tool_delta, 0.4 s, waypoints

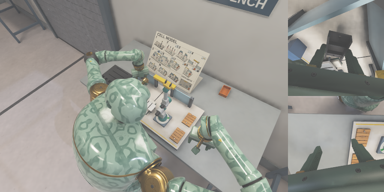R 208 755 237, -1 100 0, -90 -1 44, 72. L -69 845 695, 9 94 -33, 97 0 25, 47. Base. Camera 909, -6 82 57, 100 7 0

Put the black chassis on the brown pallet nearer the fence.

R500500500 L500500500500500500489 B521461540
